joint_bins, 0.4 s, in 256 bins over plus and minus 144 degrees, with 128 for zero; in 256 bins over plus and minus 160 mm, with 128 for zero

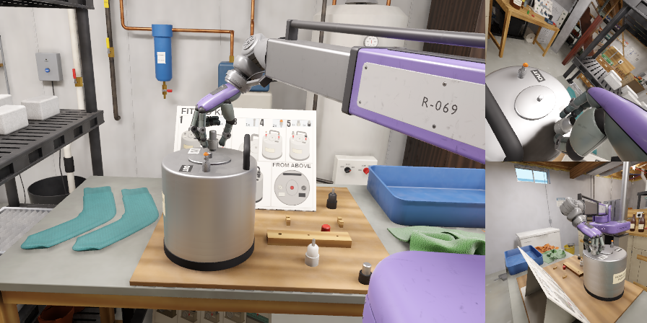R joints -30 93 242 37 -88 -82, 620 456 251, 0 0 -100, -38 92 0, 27, tips 15 26 122, 24 68 123, 6 69 123, -9 31 78, -19 32 70. Torso joints 712. Base. Camera -218 324 490, 94 7 -32, 8 -100 3

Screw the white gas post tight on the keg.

128 128 127 128 128 129 14 128 131 128 127 122 128 128 122 128 128 128 128 128 128 128 128 128 128 128
